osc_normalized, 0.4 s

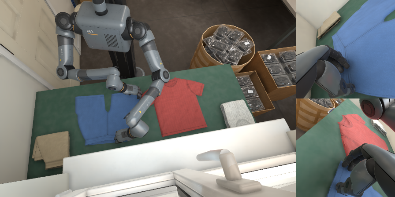R 361 206 17, 0 0 -100, -17 99 -1, 40, tips 17 18 123, 26 74 124, 6 75 124, -15 76 121. L 648 196 18, 0 0 -100, -33 94 0, 39, tips 17 -19 124, 26 -75 125, 6 -75 124, -15 -75 121. Base. Camera 768 350 974, -37 -4 -93, -13 99 1

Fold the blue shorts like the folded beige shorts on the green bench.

[0.000, -0.004, 0.004, 0.000, 0.000, 0.000, 0.26, -0.003, 0.027, 0.005, 0.001, -0.025, 0.000, 0.000, -0.016, 0.005, 0.003, -0.017, 0.000, 0.000, 0.000, 0.000, 0.000, 0.000, 0.000, 0.26, 0.001, -0.032, 0.000, 0.000, 0.020, 0.005, 0.000, 0.013, 0.007, 0.002, 0.019, 0.000, 0.000, 0.000, 0.000]
